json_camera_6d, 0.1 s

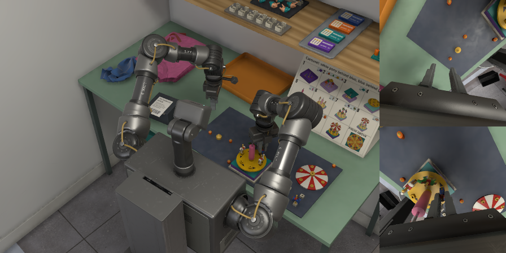R 296 90 1952, 5 71 71, 95 -25 19, 11. L 107 -97 2066, 5 70 71, -26 70 -67, 34. Base. Camera 1566, -5 -70 -71
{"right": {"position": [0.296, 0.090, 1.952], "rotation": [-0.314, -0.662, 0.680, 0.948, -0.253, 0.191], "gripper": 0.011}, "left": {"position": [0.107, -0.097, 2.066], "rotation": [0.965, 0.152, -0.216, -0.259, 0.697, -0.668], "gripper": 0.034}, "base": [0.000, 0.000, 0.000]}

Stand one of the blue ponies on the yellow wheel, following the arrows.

{"right": {"position": [0.296, 0.090, 1.952], "rotation": [-0.314, -0.662, 0.681, 0.948, -0.255, 0.190], "gripper": 0.026}, "left": {"position": [0.107, -0.097, 2.066], "rotation": [0.965, 0.152, -0.216, -0.259, 0.697, -0.668], "gripper": 0.034}, "base": [0.000, 0.000, 0.000]}
